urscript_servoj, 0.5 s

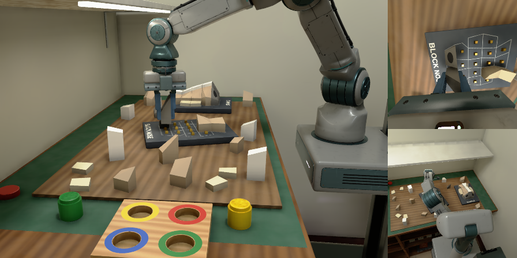R joints -54 42 -56 91 37 67 63, 575 165 77, 0 0 -100, -95 -30 0, 26. Torso joints 389. Base. Camera 372 1103 334, 13 -95 -30, -99 -13 0
servoj([-0.9479, 0.7257, -0.9758, 1.5959, 0.6386, 1.1699, 1.0927])
rq_move(194)
set_torso([0.389])
set_base([0.000, 0.000, 0.0000])

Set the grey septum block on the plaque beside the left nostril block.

servoj([-0.9187, 0.7383, -0.9558, 1.6042, 0.6553, 1.1488, 1.0656])
rq_move(254)
set_base([0.000, 0.000, -0.0001])
